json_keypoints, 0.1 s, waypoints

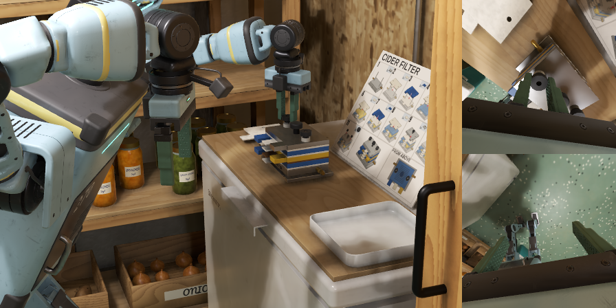R 355 -247 302, 0 0 -100, 0 -100 0, 110. L 452 522 135, 0 0 -100, 88 -48 0, 26. Base. Camera 648 -1357 748, -17 92 -35, 98 17 -3
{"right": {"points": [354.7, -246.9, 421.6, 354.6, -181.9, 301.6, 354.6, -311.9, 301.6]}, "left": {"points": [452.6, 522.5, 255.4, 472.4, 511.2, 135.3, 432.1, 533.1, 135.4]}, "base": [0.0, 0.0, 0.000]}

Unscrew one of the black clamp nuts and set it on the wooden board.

{"right": {"points": [354.4, -247.1, 422.0, 354.5, -182.1, 302.0, 354.4, -312.1, 302.0]}, "left": {"points": [453.0, 521.8, 255.3, 460.9, 526.5, 135.2, 443.0, 517.6, 135.4]}, "base": [0.3, 0.5, 0.001]}
